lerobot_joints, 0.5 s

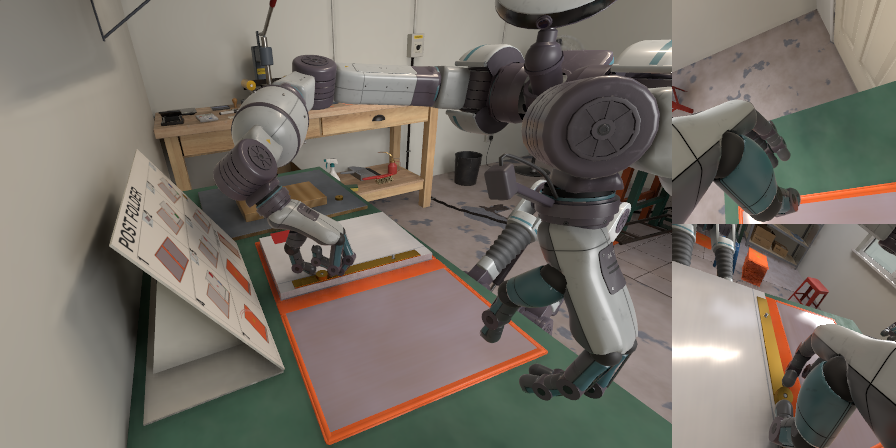R joints 134 27 -109 78 -41 77 84, 753 -30 26, 1 1 -100, -71 70 0, 10, tips 25 36 133, 28 77 137, 9 56 79. L joints 132 63 -90 110 85 -101 143, 705 333 109, 10 -43 -90, 7 -90 43, 41, tips 22 -28 153, 30 -88 154, 6 -89 154. Torso joints 287. Base. Camera 1020 470 434, -46 -76 -46, -84 54 -5
{"right_j1.pos": 134.0, "right_j2.pos": 26.8, "right_j3.pos": -109.3, "right_j4.pos": 77.9, "right_j5.pos": -41.2, "right_j6.pos": 76.8, "right_j7.pos": 83.5, "right_grip.pos": 9, "right_thumb_x.pos": 24.5, "right_thumb_y.pos": 35.7, "right_thumb_z.pos": 133.1, "right_index_x.pos": 27.7, "right_index_y.pos": 77.3, "right_index_z.pos": 136.7, "right_middle_x.pos": 8.8, "right_middle_y.pos": 56.0, "right_middle_z.pos": 79.1, "left_j1.pos": 132.2, "left_j2.pos": 63.0, "left_j3.pos": -89.9, "left_j4.pos": 110.1, "left_j5.pos": 85.2, "left_j6.pos": -101.3, "left_j7.pos": 142.7, "left_grip.pos": 34, "left_thumb_x.pos": 21.6, "left_thumb_y.pos": -27.6, "left_thumb_z.pos": 153.1, "left_index_x.pos": 29.8, "left_index_y.pos": -88.4, "left_index_z.pos": 154.5, "left_middle_x.pos": 6.3, "left_middle_y.pos": -88.7, "left_middle_z.pos": 154.5, "t1.pos": 286.7, "forward.pos": 0.0, "left.pos": 0.0, "turn_left.pos": 0.0}

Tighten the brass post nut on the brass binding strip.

{"right_j1.pos": 134.8, "right_j2.pos": 14.3, "right_j3.pos": -110.8, "right_j4.pos": 70.9, "right_j5.pos": -54.5, "right_j6.pos": 105.8, "right_j7.pos": 34.7, "right_grip.pos": 13, "right_thumb_x.pos": 24.5, "right_thumb_y.pos": 33.7, "right_thumb_z.pos": 133.1, "right_index_x.pos": 26.3, "right_index_y.pos": 83.5, "right_index_z.pos": 135.0, "right_middle_x.pos": 8.8, "right_middle_y.pos": 54.6, "right_middle_z.pos": 91.7, "left_j1.pos": 132.2, "left_j2.pos": 63.1, "left_j3.pos": -89.9, "left_j4.pos": 110.1, "left_j5.pos": 85.2, "left_j6.pos": -101.3, "left_j7.pos": 142.7, "left_grip.pos": 34, "left_thumb_x.pos": 21.5, "left_thumb_y.pos": -27.8, "left_thumb_z.pos": 153.1, "left_index_x.pos": 29.8, "left_index_y.pos": -88.4, "left_index_z.pos": 154.4, "left_middle_x.pos": 6.3, "left_middle_y.pos": -88.5, "left_middle_z.pos": 154.4, "t1.pos": 286.2, "forward.pos": 0.0, "left.pos": 0.1, "turn_left.pos": 0.0}
